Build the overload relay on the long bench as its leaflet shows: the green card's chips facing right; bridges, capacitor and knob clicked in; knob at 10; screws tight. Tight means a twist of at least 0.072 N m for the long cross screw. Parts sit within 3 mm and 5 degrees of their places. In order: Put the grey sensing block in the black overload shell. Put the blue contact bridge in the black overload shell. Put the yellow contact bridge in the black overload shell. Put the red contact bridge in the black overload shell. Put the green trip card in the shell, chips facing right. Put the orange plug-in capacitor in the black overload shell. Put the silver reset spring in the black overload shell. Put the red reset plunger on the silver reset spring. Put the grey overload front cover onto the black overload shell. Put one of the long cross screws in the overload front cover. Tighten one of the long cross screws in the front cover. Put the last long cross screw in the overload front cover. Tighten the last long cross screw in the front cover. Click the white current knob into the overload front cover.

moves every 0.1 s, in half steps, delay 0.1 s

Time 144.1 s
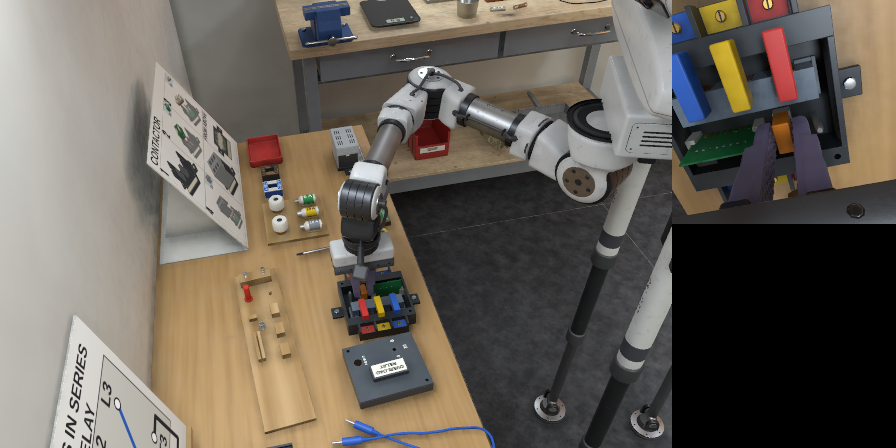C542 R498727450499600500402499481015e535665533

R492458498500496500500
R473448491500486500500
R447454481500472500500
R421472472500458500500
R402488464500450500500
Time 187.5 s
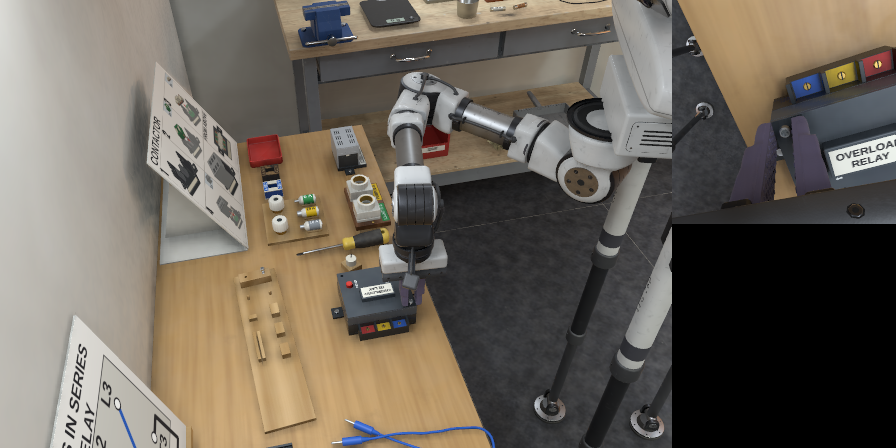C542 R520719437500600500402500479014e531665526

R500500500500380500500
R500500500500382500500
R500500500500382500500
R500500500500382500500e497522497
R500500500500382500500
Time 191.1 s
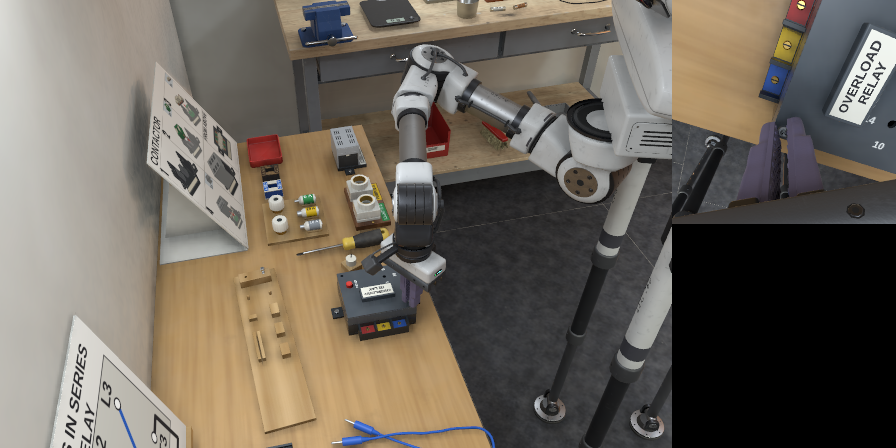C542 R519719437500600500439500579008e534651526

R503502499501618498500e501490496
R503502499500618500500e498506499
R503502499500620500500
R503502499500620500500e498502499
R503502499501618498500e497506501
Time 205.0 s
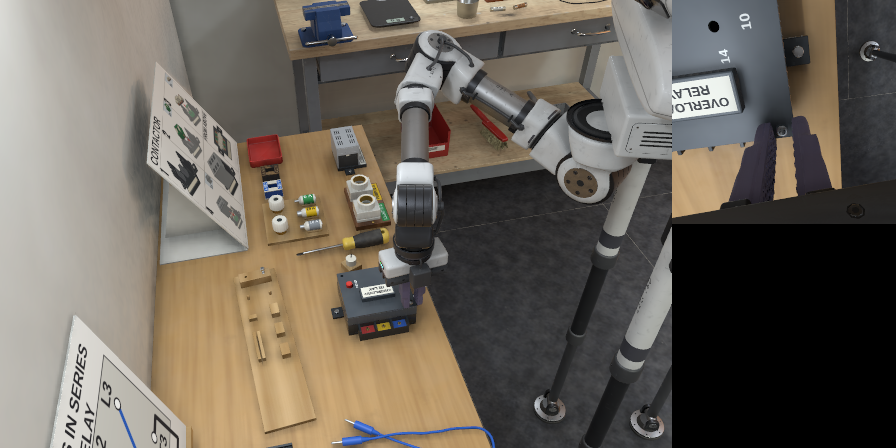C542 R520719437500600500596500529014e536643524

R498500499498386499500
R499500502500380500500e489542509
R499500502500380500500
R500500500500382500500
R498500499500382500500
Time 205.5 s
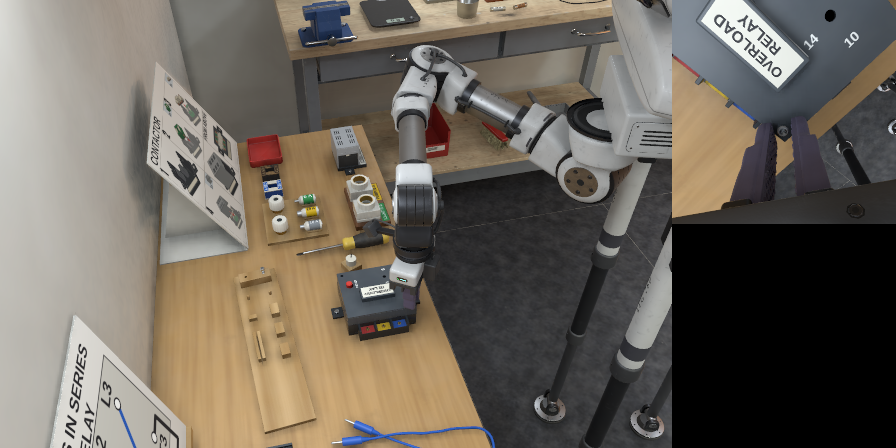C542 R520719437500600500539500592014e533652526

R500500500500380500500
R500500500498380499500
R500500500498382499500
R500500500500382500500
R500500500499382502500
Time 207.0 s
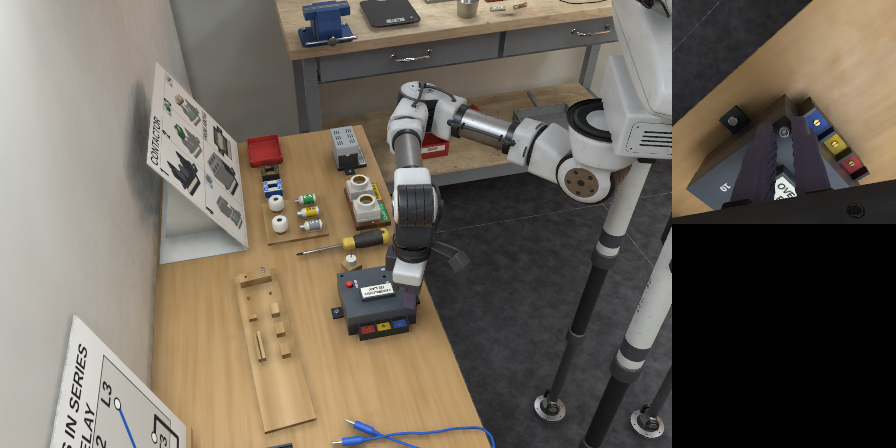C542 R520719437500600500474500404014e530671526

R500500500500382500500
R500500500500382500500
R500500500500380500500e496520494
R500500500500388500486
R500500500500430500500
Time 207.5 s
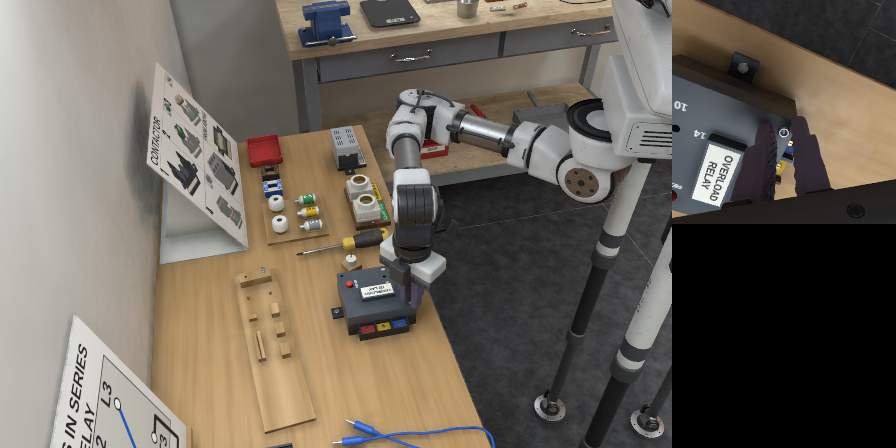C542 R520719437500600500581500441014e530675526

hold
R500500500500496500500
hold
hold
hold
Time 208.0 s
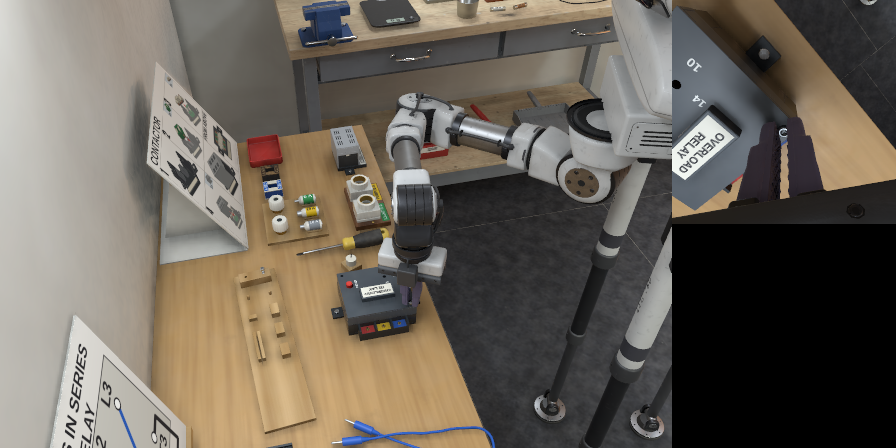C542 R520719437500600500595500469008e530676526

hold
R500500500500550500500
R500500500500598500500e504458501
R500502500500616500500e508444509
R500502500500618500500
R500502500500618500500
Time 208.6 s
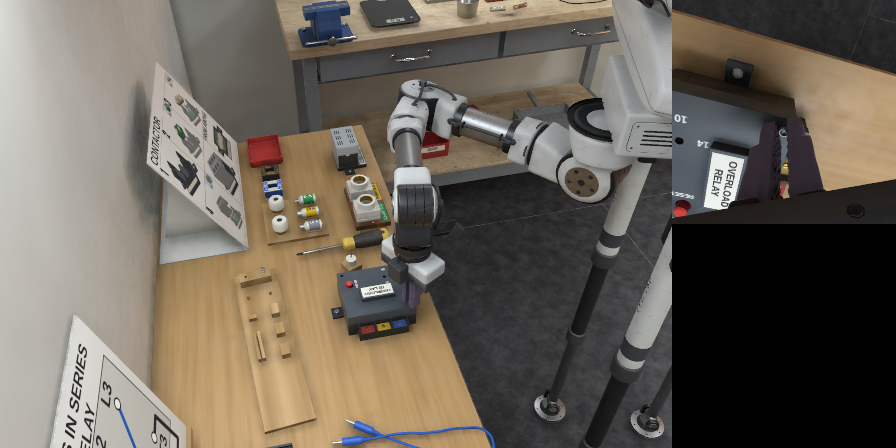C542 R520719437500600500555500417008e530669527

R500502500500618500500
R500502500500618500500
R500502500501620498500
R502502501501620498500
R503502499500618500500e503482499
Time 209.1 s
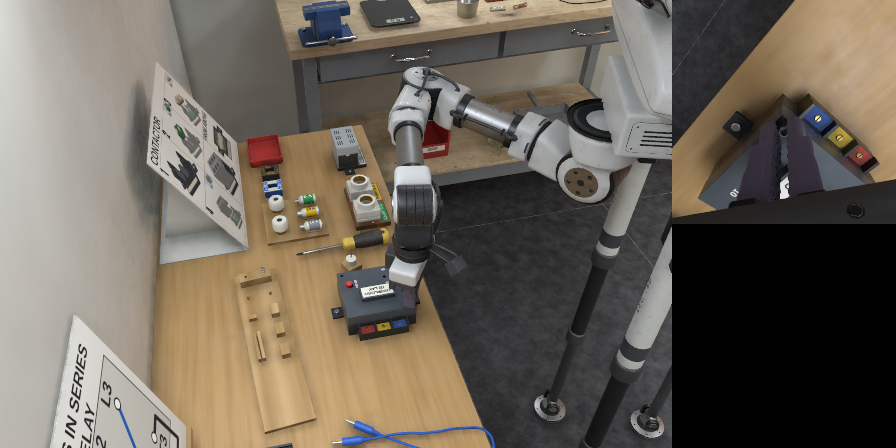C542 R520719437500600500451500413008e531662527

R501502498500618500500
R501502498500618500500
R503502499500618500500
R502502501500618500500e503492499
R503502499500618500500
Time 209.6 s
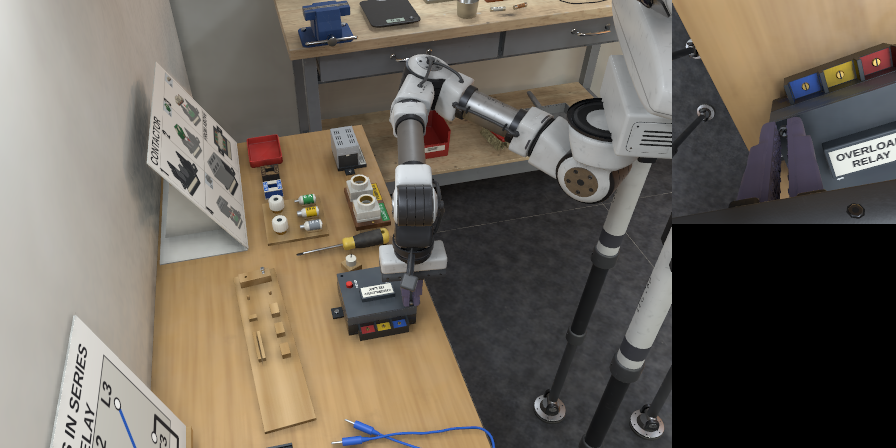C542 R519719437500600500400500503008e532656526

R503502499500620500500
R503502499500620500500e505476497
R503502499500618500500
R503502499500618500500
R503502499500618500500
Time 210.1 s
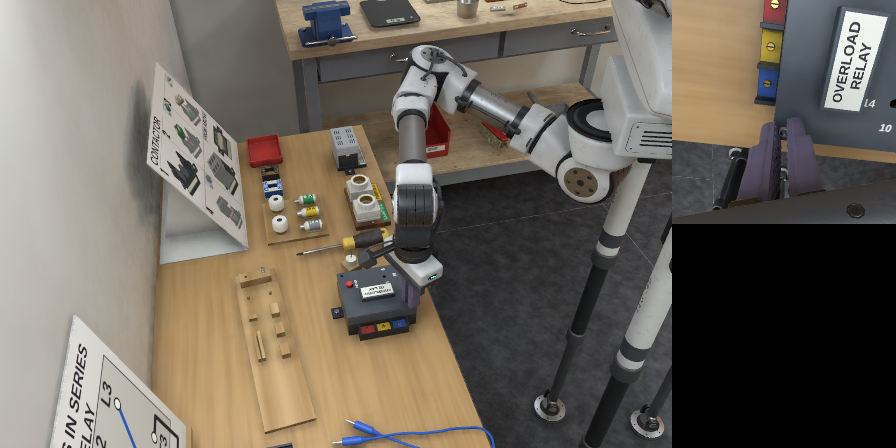C542 R519719437500600500457500590008e534651526

R503502499501618498500e504480495
R503502499501618498500e499500502
R503502499500618500500e495518503
R503502499500618500500
R503502499500618500500e504482495
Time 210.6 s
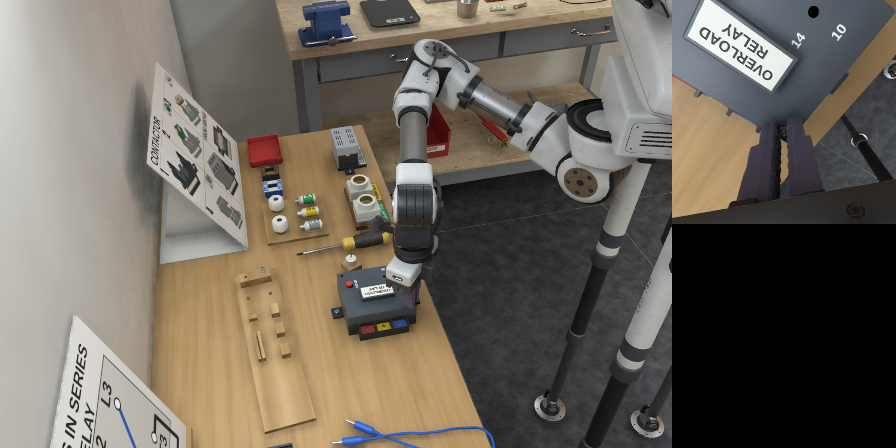C542 R519719437500600500560500580008e535647525

R503502499500610500510
R503502499500570500507
R503502499499526497500
hold
R500500500500492500500
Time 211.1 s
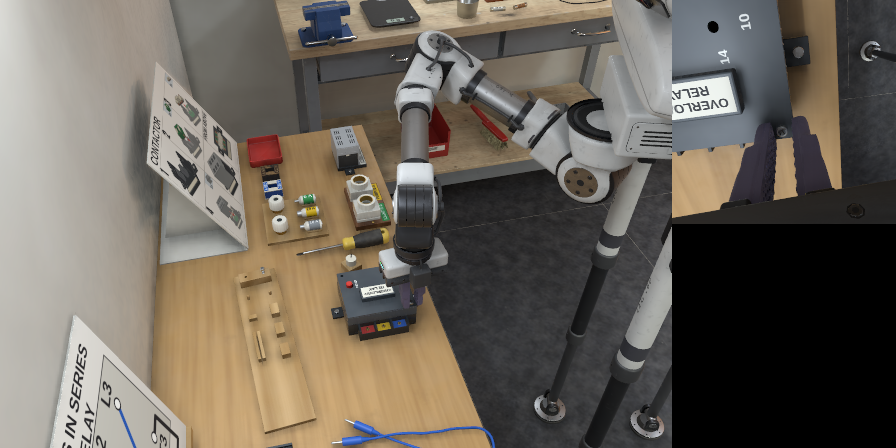C542 R520720437500600500596500528015e536643524

R500500500500452500500
R500500500500408500500
R498500499500386500500
R500500500500380500500
R500500500500380500500
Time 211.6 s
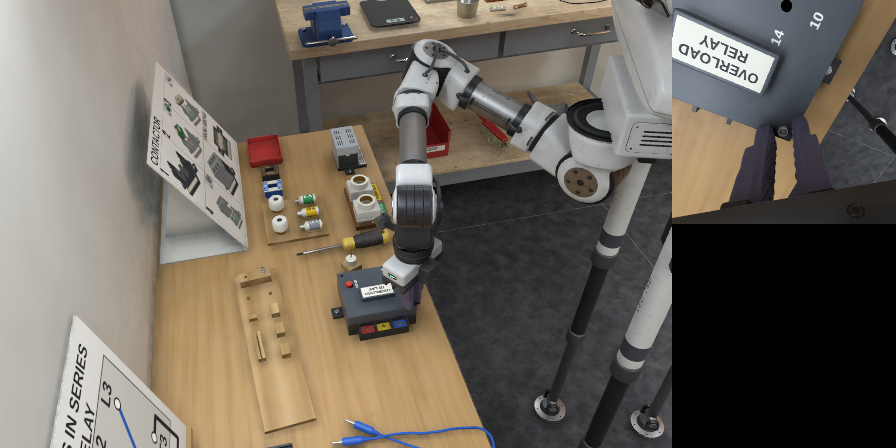C542 R520720437500600500558500581015e534648525

R500500500499382502500e492538506
R500500500498382499500
R500500500500382500500
R498500499500382500500
R500500500500380500500
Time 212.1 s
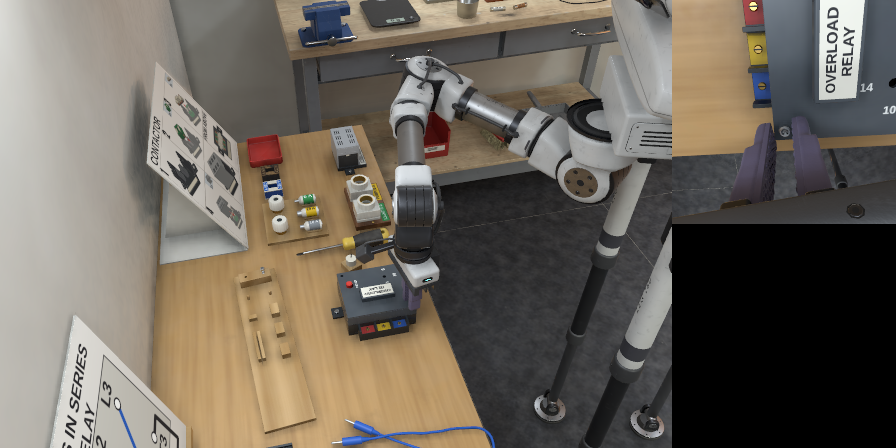C542 R520720437500600500455500589015e532656526

R500500500500380500500
R500500500500382500500
R500500500500382500500
R500500500500382500500
R500500500500380500500
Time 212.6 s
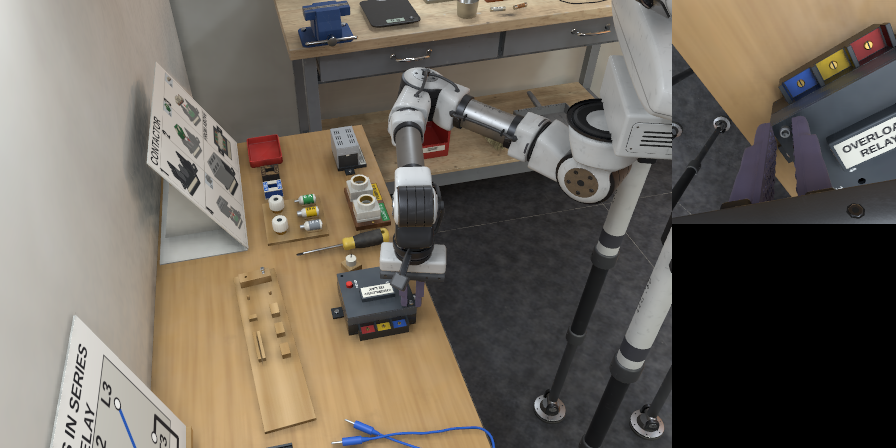C542 R520720437500600500400500500015e531663526

R500500500500380500500e496532501
R500500500500382500500
R500500500500382500500
R500500500500382500500
R500500500500380500500
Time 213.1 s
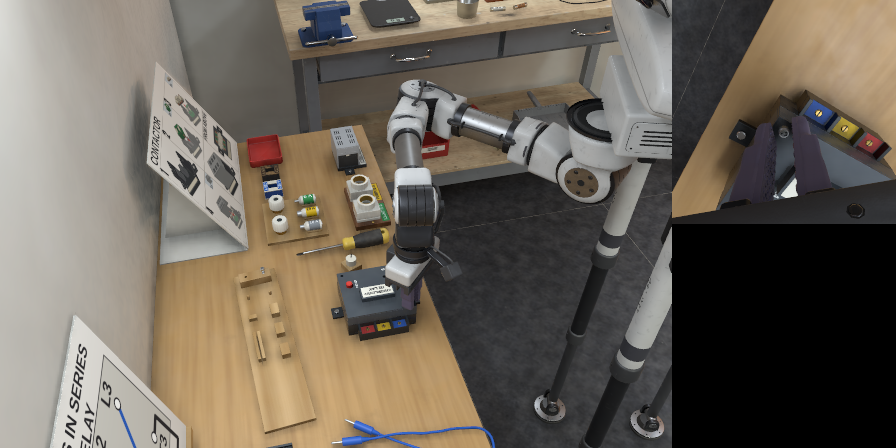C542 R520720437500600500454500411015e530669526

R500500500500380500500
R500500500500382500500
R500500500500382500500
R500500500502382501500
R500500500502382501500
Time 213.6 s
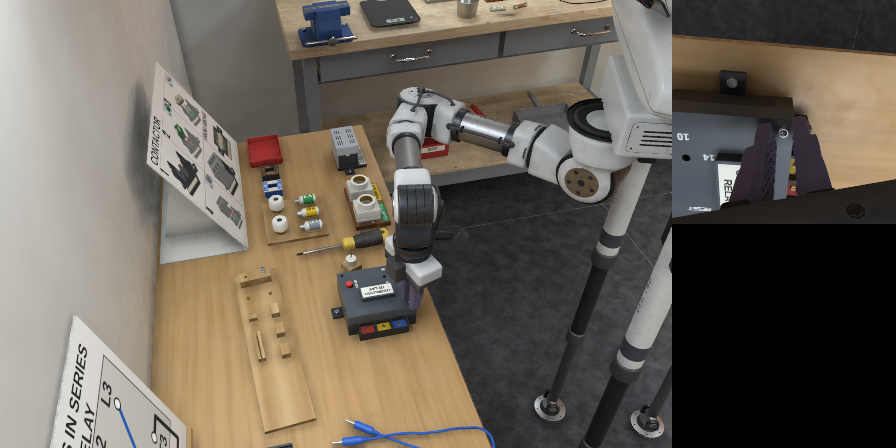C542 R520720437500600500558500418015e530673526

R500500500500388500486
R500500500500430500500e498514499
R499500502500474500500
hold
hold
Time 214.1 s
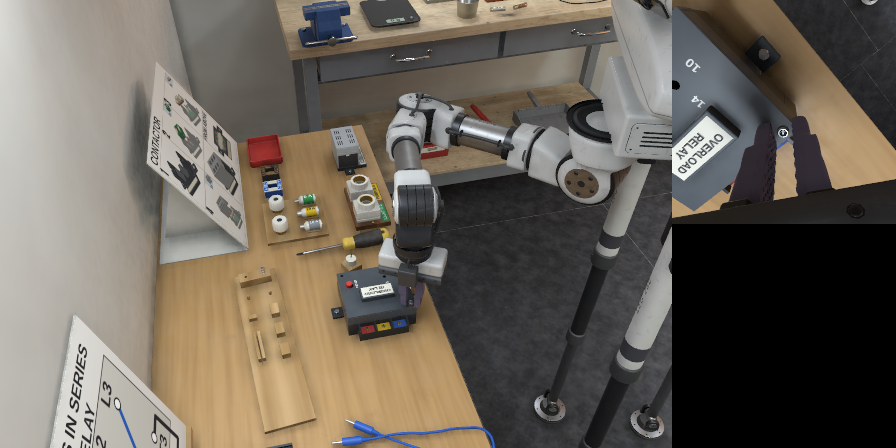C542 R520720437500600500595500469015e530676526

hold
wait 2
R501500498500548500500
R501500498500596500500
R501500498500618500500
R500500500500618500500e501490503
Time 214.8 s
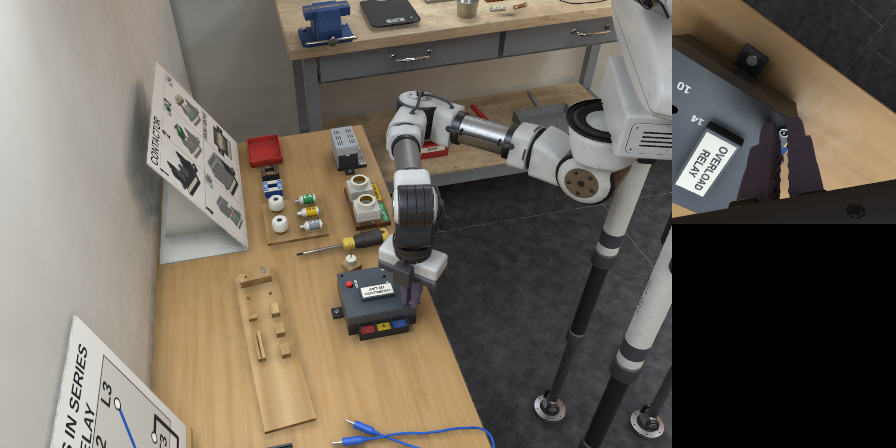C542 R520720437500600500579500439008e530674526

R500500500500618500500
R500500500500618500500
R500500500500620500500
R500500500500620500500
R500500500500618500500e502486501
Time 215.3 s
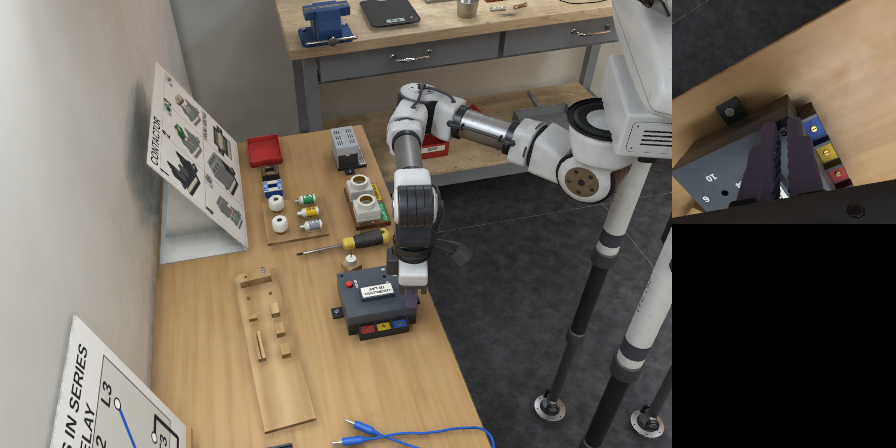C542 R520720437500600500482500402008e530670526

R500502500500618500500
R500502500500618500500
R500502500500620500500
R500502500500620500500
R500502500500618500500e503484499
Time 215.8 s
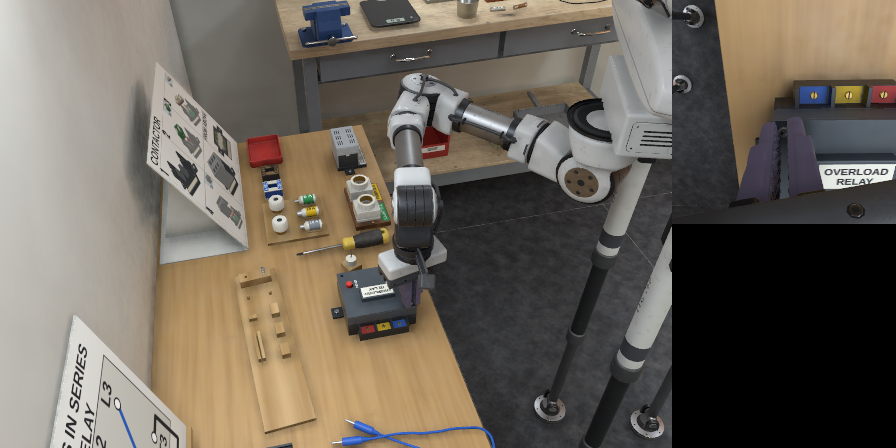C542 R520720437500600500404500471008e531665526

R502502501500618500500
R502502501500618500500
R502502501500618500500
R502502501500620500500
R502502501501620498500e504478499
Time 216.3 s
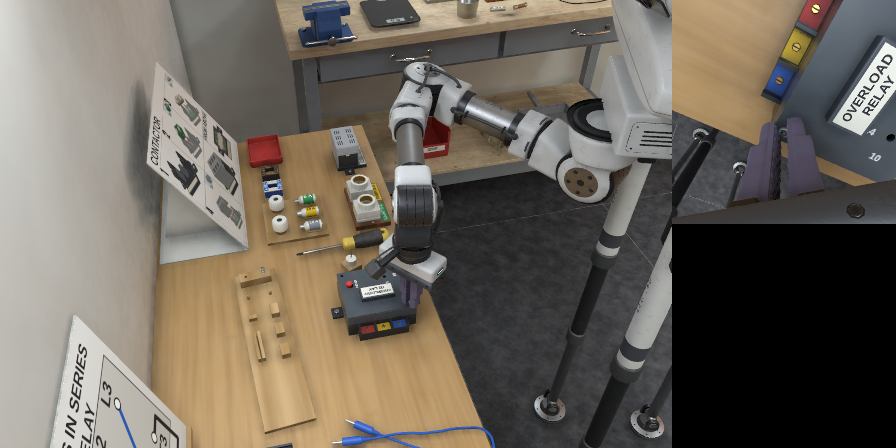C542 R519720437500600500430500571008e532659527

R503502499501618498500
R501502498500618500500
R501500498500620500500
R500500500500620500500e506472494
R500500500500620500500
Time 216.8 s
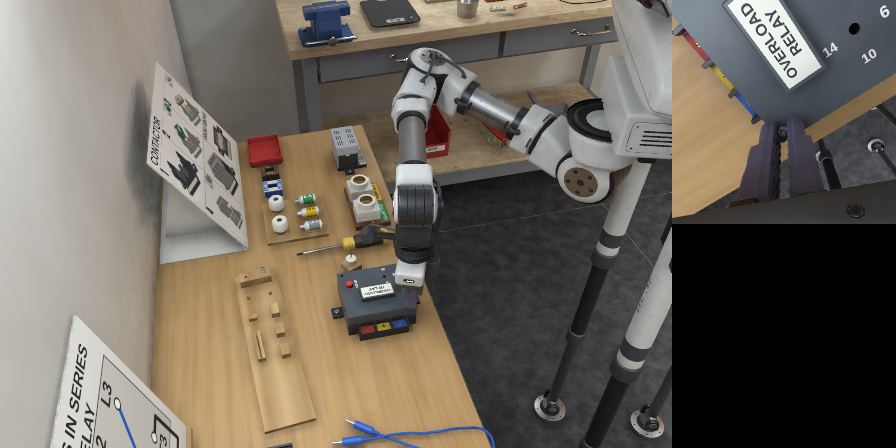C542 R520720437500600500520500598008e534651526

R500500500501618498500
R500500500501610498500
R502500501502570501500
R502500501502528501500
hold
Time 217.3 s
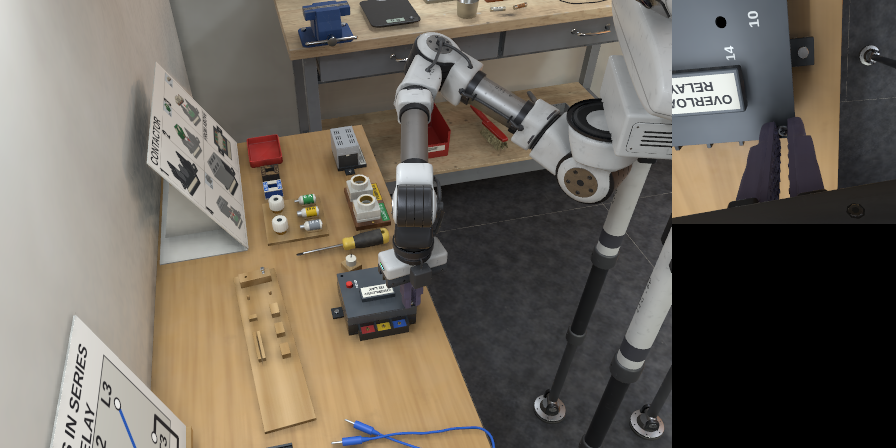C542 R520720437500600500595500530008e536643524

hold
R501500503501498498510
R501500503501498498506
R501500503500500500500
R502500501500500500500
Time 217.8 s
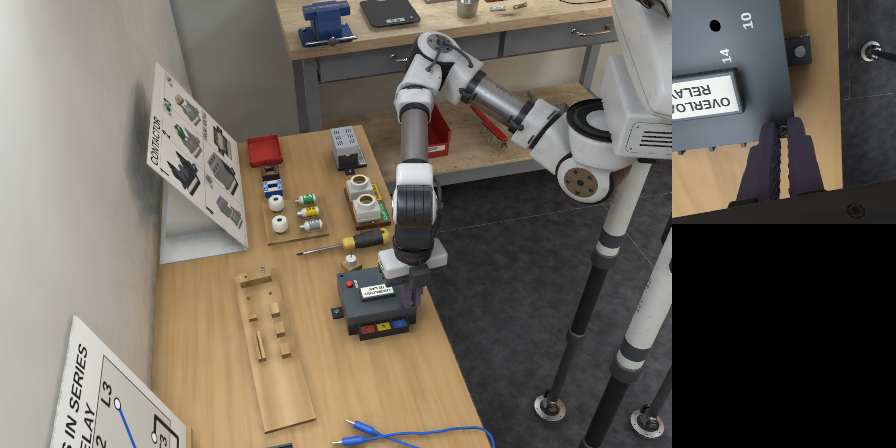C542 R519720437500600500596500528008e536643524

hold
hold
R497498501500498500500
R492484504500492500500
R483470507500484500500
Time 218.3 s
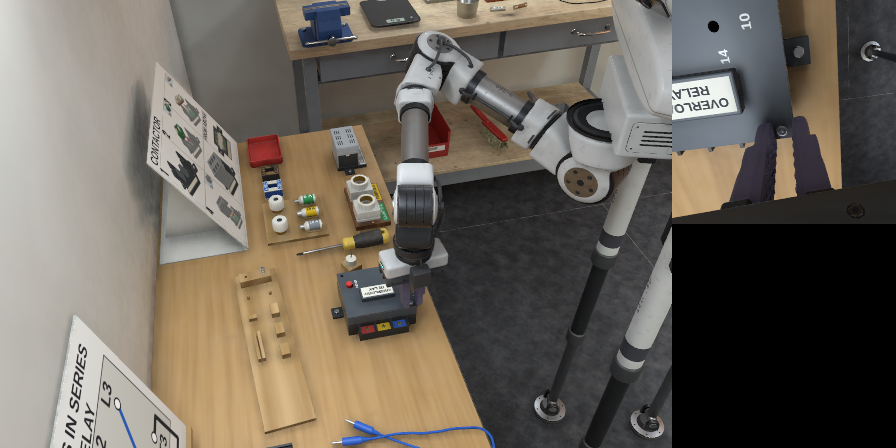C542 R520719437500600500596500528014e536643524

R457474516500460500500e500520513
R431488526500434500500e495536515
R417498530500422500500
R416500532500418500509
R416500532500418500500
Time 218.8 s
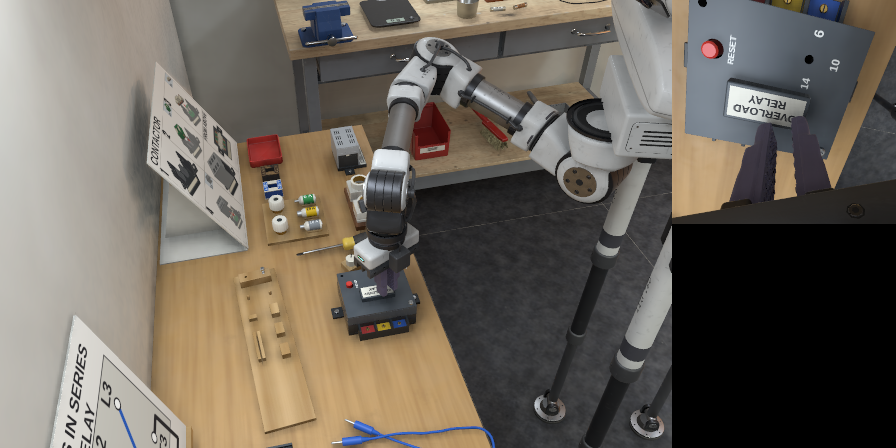C542 R509715441500600500580500560014e536648527

R414500533499418502500
R414500533499418502500
R414500531499418502500
R414500531499418502500
R414500531499418502500
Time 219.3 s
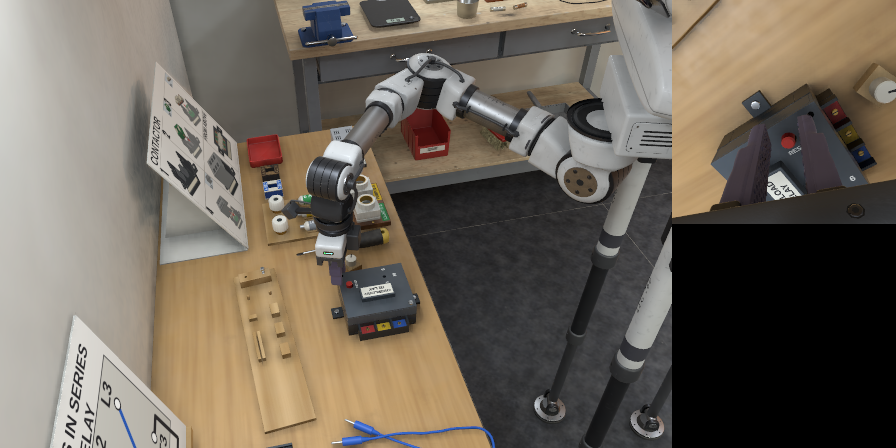C542 R484715451500600500510500600023e533657527

R414500531499418502500
R414500531499416502500
R414500531499416502500
R417500530499420502500
R424504528501428503500
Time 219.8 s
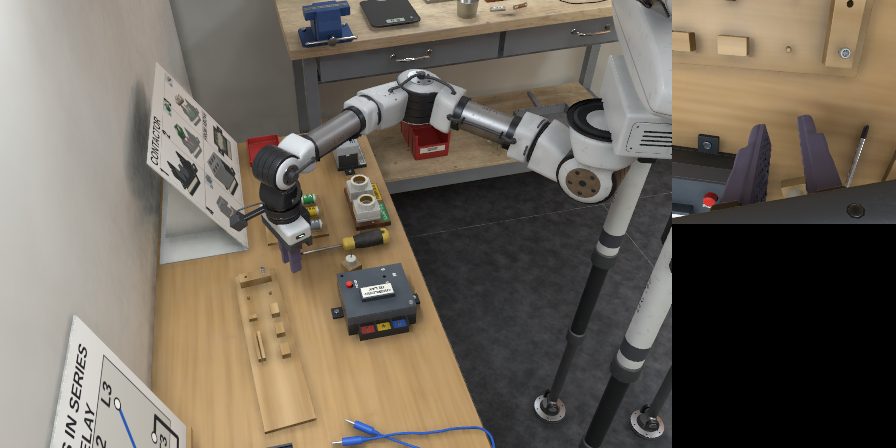C542 R461715460501600499438501579023e528662521

R434510523501438503500
R455518515499456502500
R475524507499474502500
R489518503
hold
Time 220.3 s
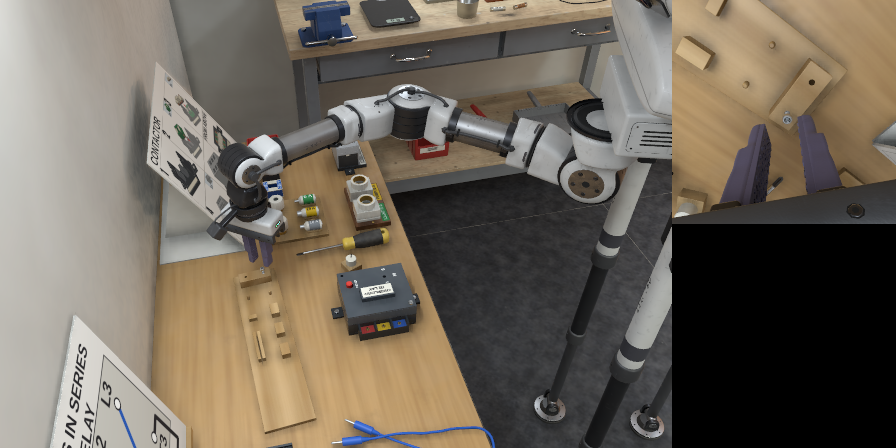C542 R447718466501600500409501541023e524665513

hold
hold
R502508501
R503518503
R503522503
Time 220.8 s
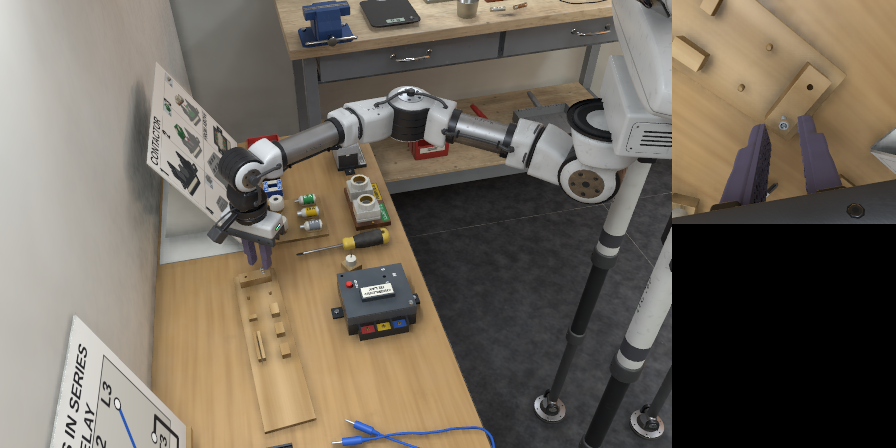C542 R447720466500600500409500540023e524666514

R502520501500500500477
R502512501
hold
hold
hold
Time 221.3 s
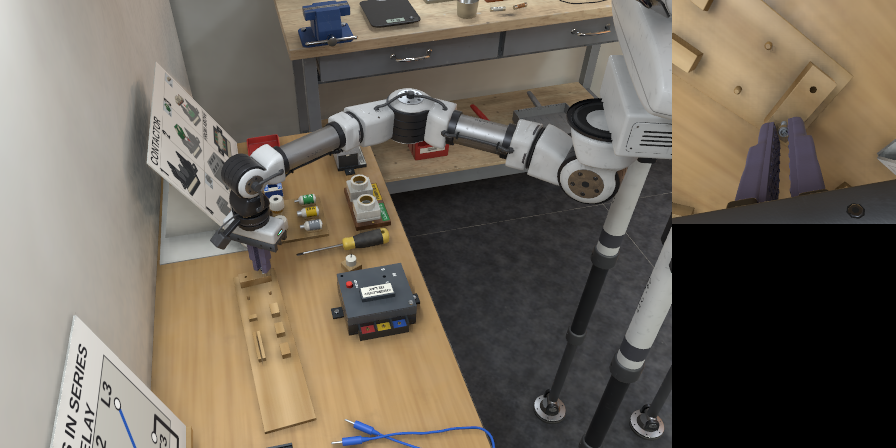C542 R447724466500600500408500540008e524668515

hold
R500496500
R500480500
R503460499500496500500
R509438497500482500500
R520426496500462500500
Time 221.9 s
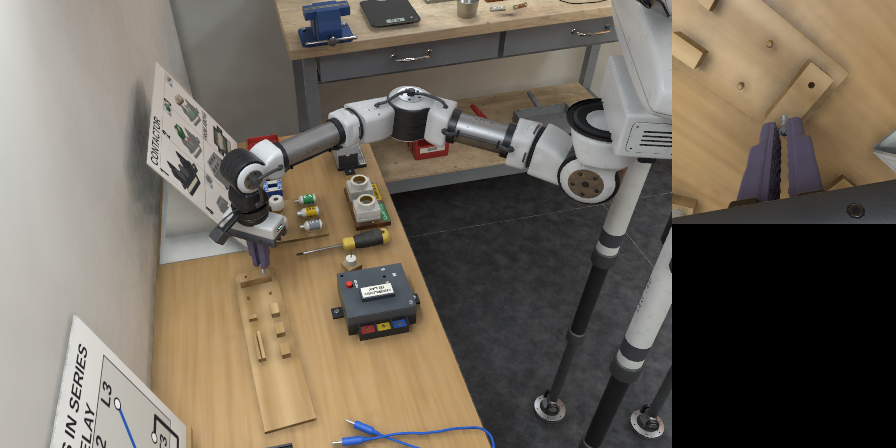C542 R447721466500600500408500540008e524666514

R532442493500440500500
R541468490500424500500
R546490487501418498500
R546498487500416500500
R546500487500416500500
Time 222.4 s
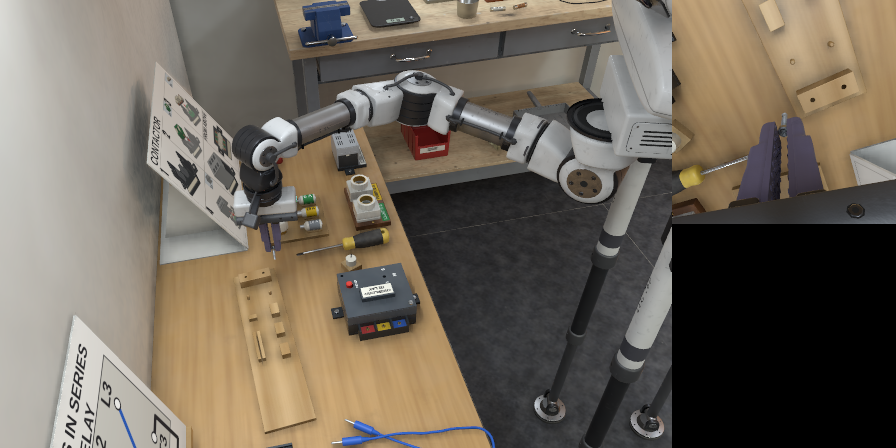C542 R456708464500600500401500485008e527660519

R545500489500416500500
R545500489501416498500
R545500489501416498500
R545500489501416498500
R545500489500416500500e509516518
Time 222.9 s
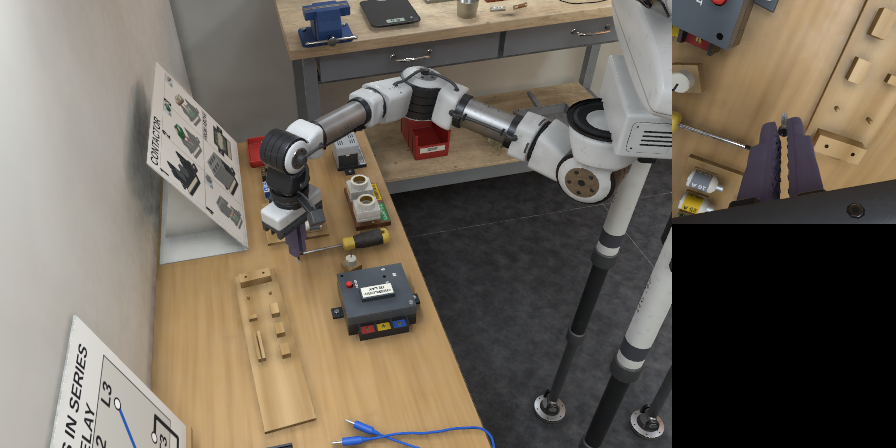C542 R468708460500600500441500419008e530661525

R544500487498414499500
R544502489500414500500
R546500487500416500500
R546500487501418498500
R541500490501424498500
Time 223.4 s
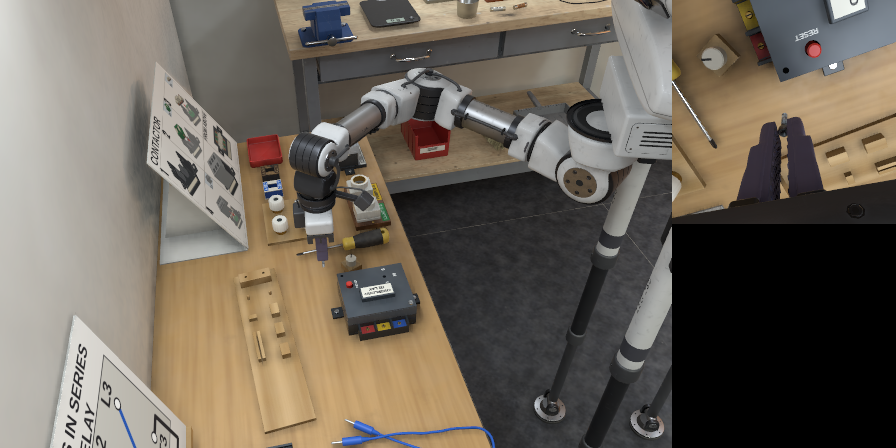C542 R480708457499600500516500401008e533664529

R534504492500436500500
R521518494500460500500
R507528498
R500522500
R500506500500500500500
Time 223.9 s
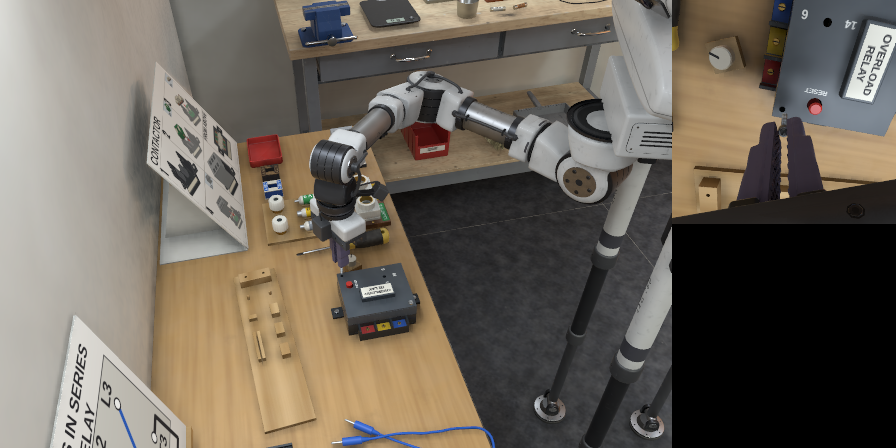C542 R487711455500600500558500419008e534667531

hold
hold
R500502500
R499504502
R501504504
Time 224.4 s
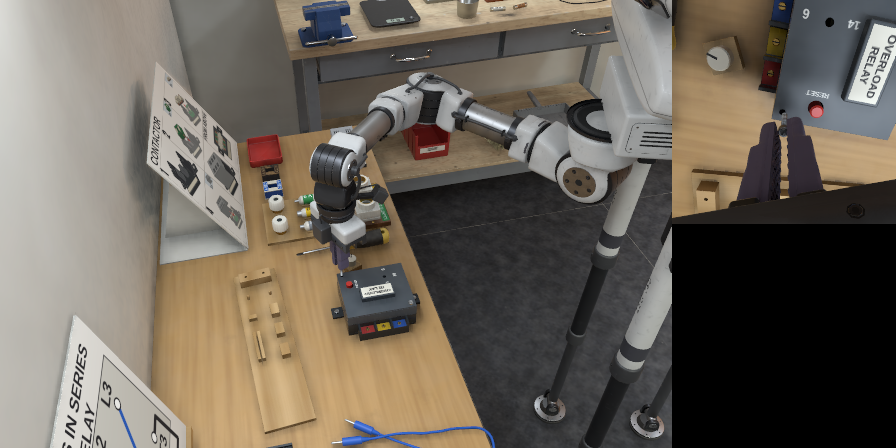C542 R487712455500600500558500419008e534668531

R501504503
R500504500
R500504500
R499504502
R499508502
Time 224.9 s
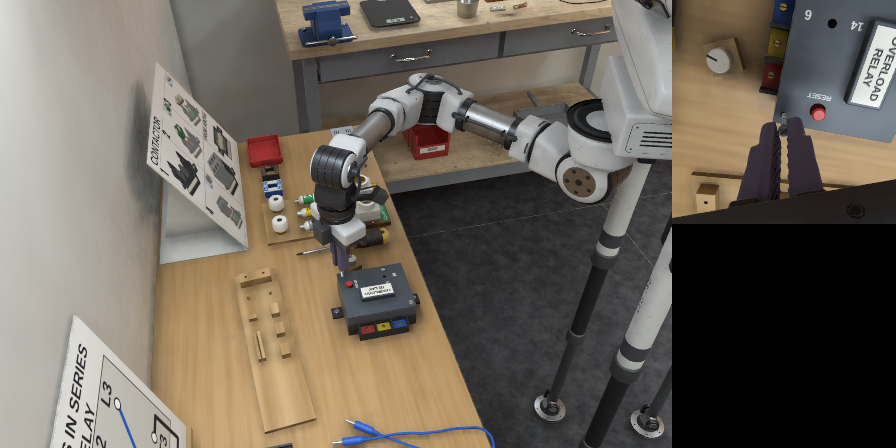C542 R488713456500600500558500419008e534668532

R500510500
R500512500
R500510500
R500510500
R500512500
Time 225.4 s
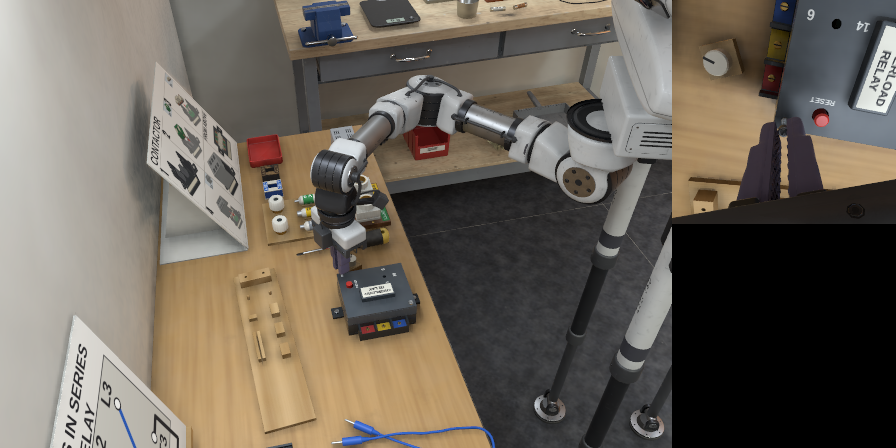C542 R488716456500600500558500419008e534670532

R500512500
R500510500
R500508500
R500506500
R500504500
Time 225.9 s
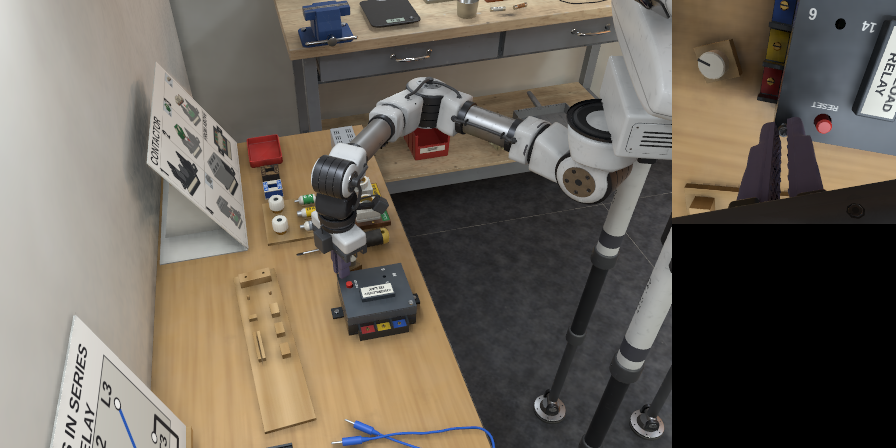C542 R488718456500600500558500419008e534671532

R500504500
R500504500
R500506500
R500508500
R500500500
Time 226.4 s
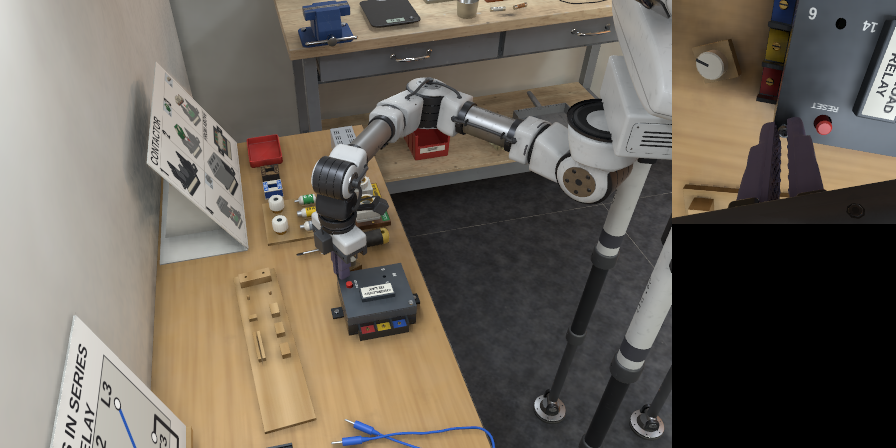C542 R488719456500600500558500419008e534671532

hold
hold
hold
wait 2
R500500500500546500500
R500500500500594500500
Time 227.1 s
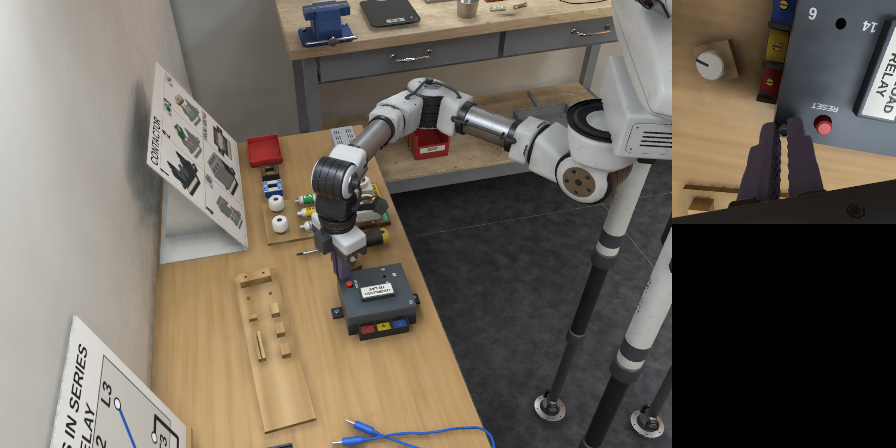C542 R488719456500600500556500417008e534671532

R500500500500614500500
R500500500500614500500
R500500500500614500500
R500500500500614500500e500498500
R499500502500614500500
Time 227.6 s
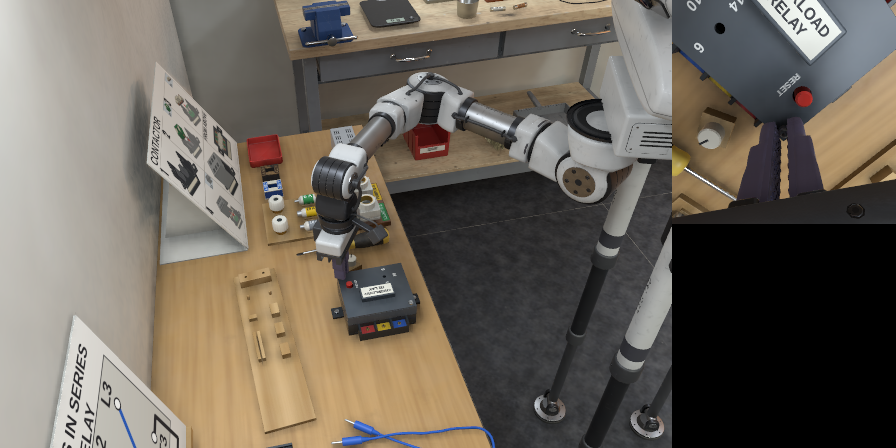C542 R488719456500600500457500410008e535668532

R501500503500614500500
R501500503500614500500
R501500503500614500500
R501500503500614500500
R501500503503616499500
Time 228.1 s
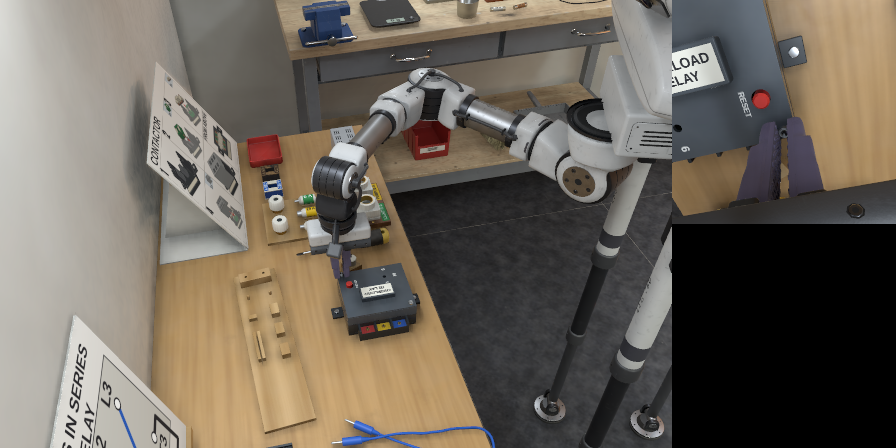C542 R487719455499600499400499493008e535666533

R501500503503616499500
R501500503501614498500
R504500501500614500500e502494501
R504500501501614498500
R504502501501614498500
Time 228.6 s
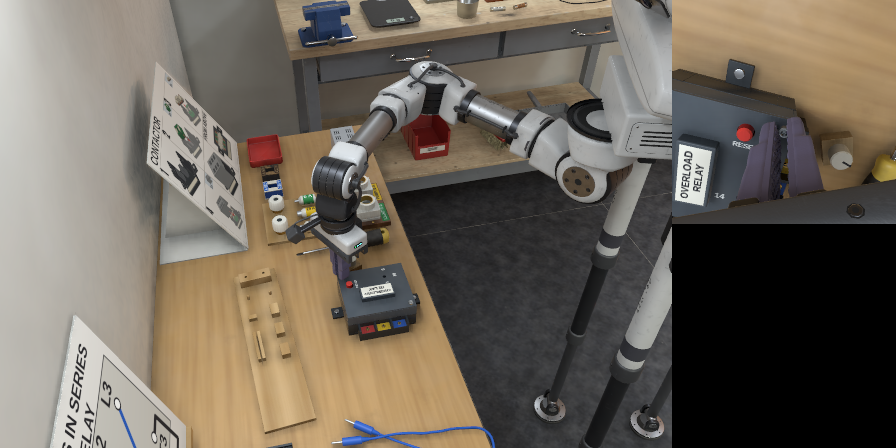C542 R487719456499600500445500583008e536663533

R504502501501614498500
R504502501501614498500
R504502501501614498500
R504502501501614498500
R504502499501614498500
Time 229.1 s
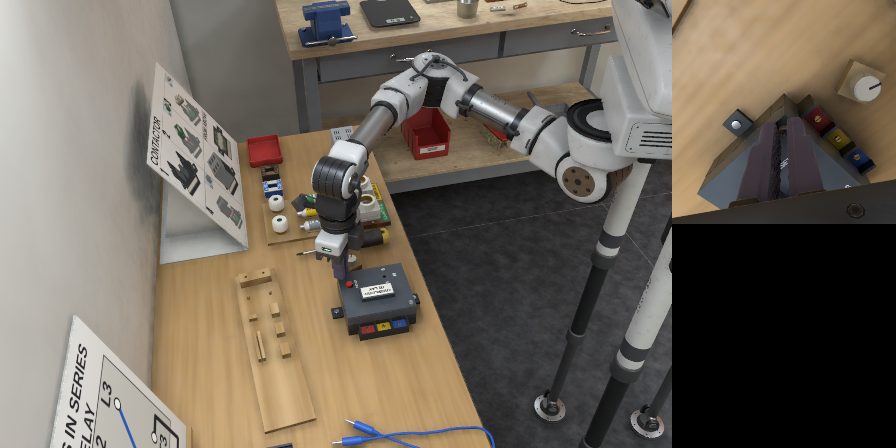C542 R487719456499600500535501594008e536658532

R504502499501616498500e502480494
R504502499501614498500
R504502499501614498500
R503502499501606498510
R503502499501568498506
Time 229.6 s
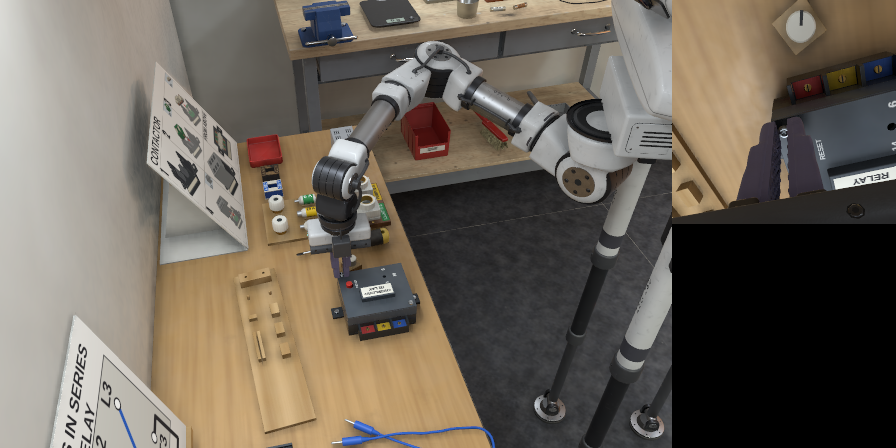C542 R487719456499600500600501505008e537652531

hold
hold
R503502499498500499500
hold
R500498500500492500500
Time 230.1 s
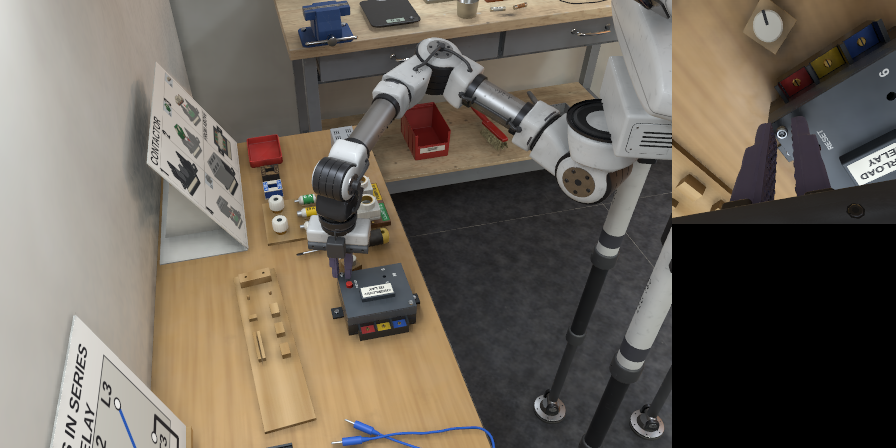C542 R488719456500600500599500484014e538650530

R500498500500450500500e496514501
R500500500500406500500
R499502502500386500500
R500500500500382500500
R500500500500382500500
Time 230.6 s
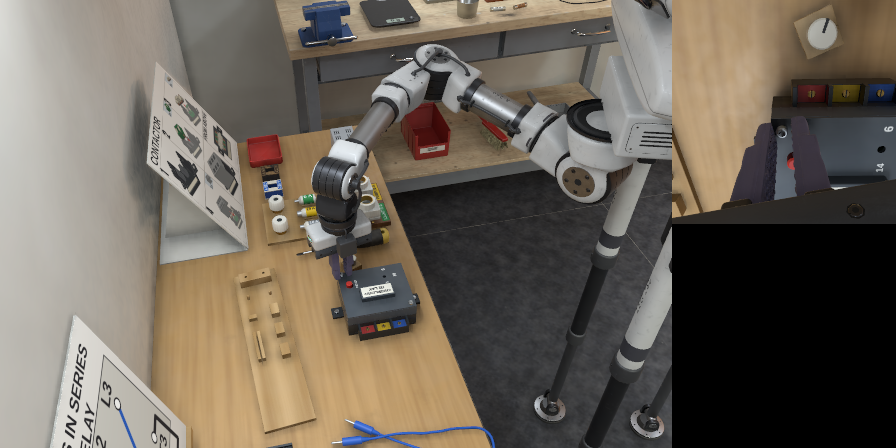C542 R488719456500600500587500550014e537653531

R500500500500382500500
R500500500500380500500
R498500499499380502500e495528503
R500500500499382502500
R500500500500382500500
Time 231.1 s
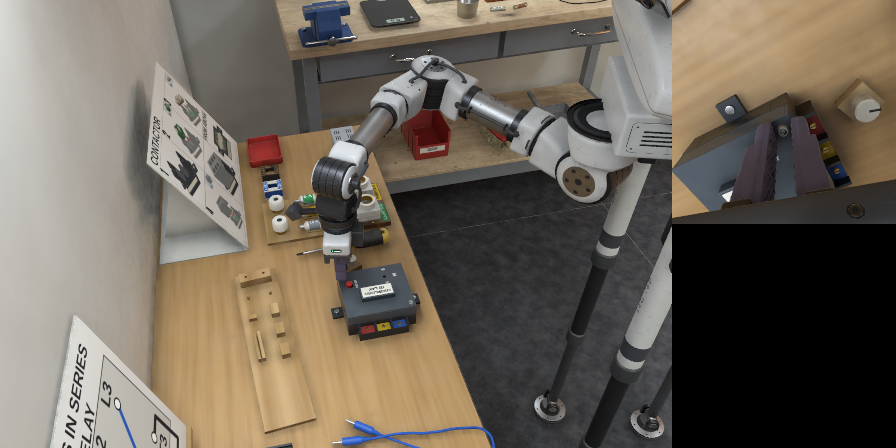C542 R488719456500600500496500600014e536659532

R500500500500380500500
R500500500500380500500
R500500500500382500500
R500500500500382500500
R500500500500382500500
